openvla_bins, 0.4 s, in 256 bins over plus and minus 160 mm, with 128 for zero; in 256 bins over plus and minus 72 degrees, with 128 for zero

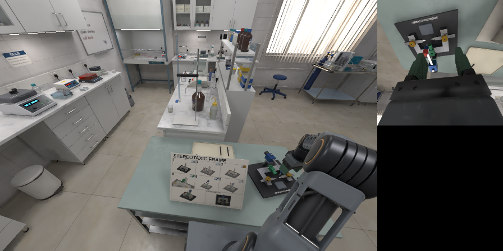R 519 225 649, 1 77 64, -98 13 -14, 60. Base. Camera 830, 0 -77 -63

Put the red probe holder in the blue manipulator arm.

117 133 117 128 128 128 162 128 128 128
